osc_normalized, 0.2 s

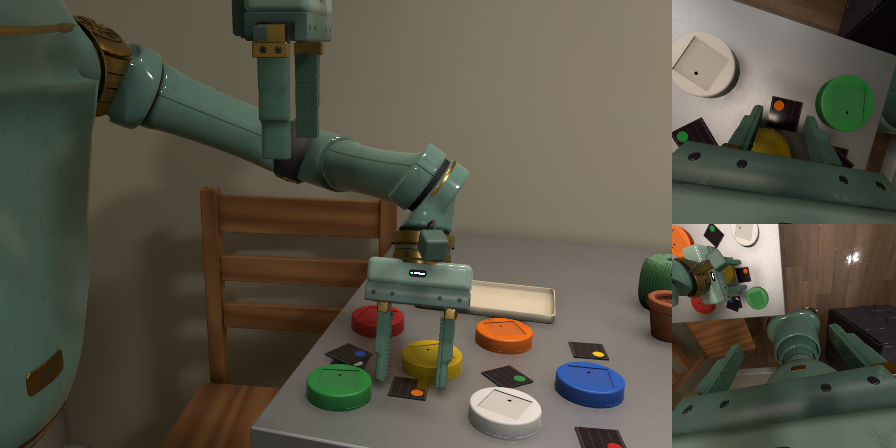R 411 -1 287, 0 0 -100, 0 -100 0, 110. L 513 109 15, -5 -40 -92, -99 11 0, 54. Camera 528 -531 357, -14 95 -27, 99 15 0

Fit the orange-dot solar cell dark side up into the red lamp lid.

[0.000, 0.000, 0.000, 0.000, 0.000, 0.000, -1.00, 0.001, -0.001, -0.002, 0.000, 0.000, 0.000, 0.03]
